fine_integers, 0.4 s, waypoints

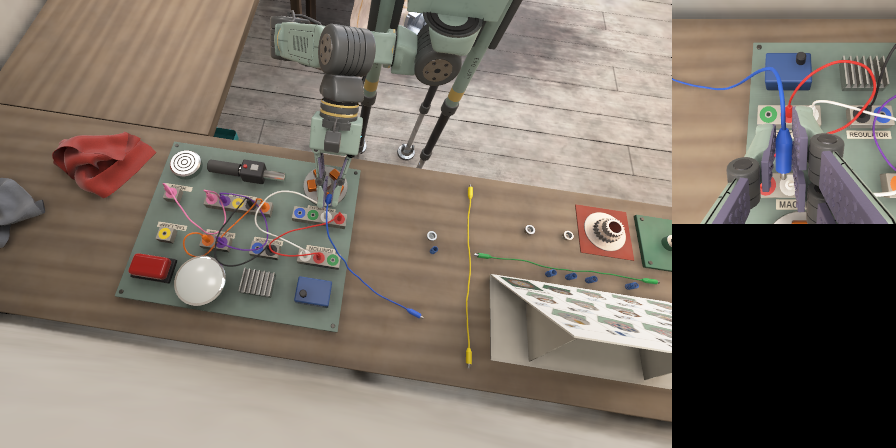R 661 -216 200, 63 -2 -78, -3 -100 -1, 11. Base. Camera 932 -192 772, -35 -1 -94, -12 99 4
66115,-21593,20036,29564,-532,10472,1106,0,0,0

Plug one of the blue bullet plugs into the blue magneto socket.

67725,-28556,13744,29012,-555,11634,874,11,-9,0
